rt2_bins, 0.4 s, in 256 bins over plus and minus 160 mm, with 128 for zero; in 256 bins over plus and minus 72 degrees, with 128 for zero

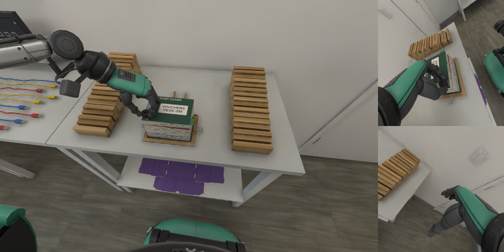R 403 -404 258, 1 1 -100, 100 0 1, 96, tips 15 -12 123, 21 106 124, 4 106 125, -13 107 122, -28 104 102. L 427 191 123, 0 1 -100, -29 96 1, 16, tips 16 -31 124, 24 -63 125, 5 -62 125, -10 -43 56, -22 -42 51. Base. Head 8 45. Camera 142 12 464, 59 10 -80, 14 -99 -2

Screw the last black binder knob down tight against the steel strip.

0 128 128 128 128 128 128 0 128 128 128 128 128 128 128 128 128 128 128 128 128 128 128 129 128 129 127 129 49 252 127 128 128 128 128 128 128 128 128 128 128 128 128 128 128 128 128 128 128 128
